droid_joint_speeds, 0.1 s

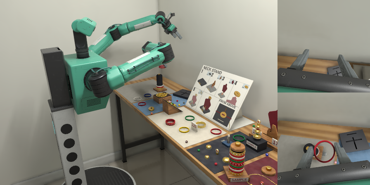R joints 105 0 -98 83 -114 68 73, 673 172 228, 63 20 -75, 30 -95 0, 55. L joints 116 28 -98 65 -95 69 37, 833 205 415, 66 -4 -75, -6 -100 0, 75. Torso joints 563. Base. Camera -236 -1471 732, 36 86 -36, 91 -41 -7

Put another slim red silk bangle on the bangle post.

[-0.24, -0.46, -0.04, -0.57, -0.08, -0.23, -0.21, 0.50, 0.00, 0.00, 0.00, 0.00, 0.00, 0.00, 0.00, 0.32, 0.000, 0.000, 0.000, 0.00]
